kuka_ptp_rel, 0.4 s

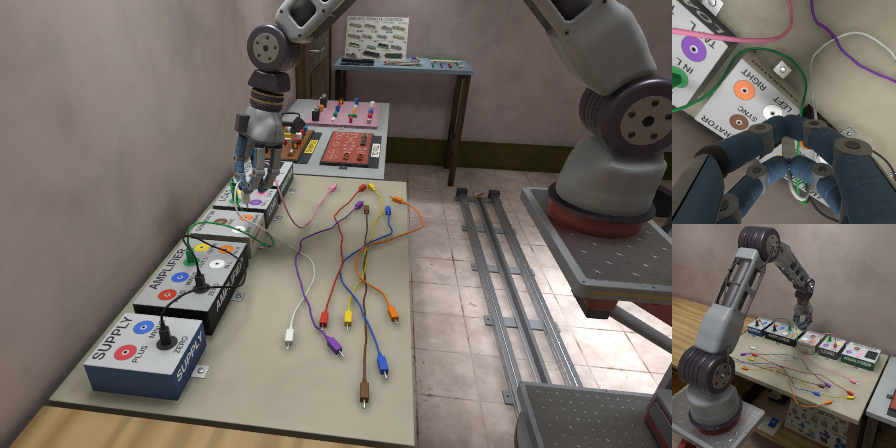R joints 1 39 94 12 36 -145, 903 15 157, 20 12 -97, -70 71 -6, 0, tips 18 -3 147, 18 5 148, -18 12 147, -18 -4 147. Torso joints 467. Base. Camera 659 776 514, 9 -86 -49, -99 -11 2

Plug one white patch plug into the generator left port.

PTP_REL {A1 2.67, A2 2.60, A3 -0.88, A4 15.35, A5 -2.73, A6 -11.22}
SET_thumb({thumb_x 0.0, thumb_y 2.7, thumb_z -3.1})
SET_index({index_x 0.0, index_y -3.0, index_z -4.5})
SET_middle({middle_x 0.0, middle_y -3.0, middle_z -4.5})
SET_ring({ring_x 0.0, ring_y 3.0, ring_z -4.5})
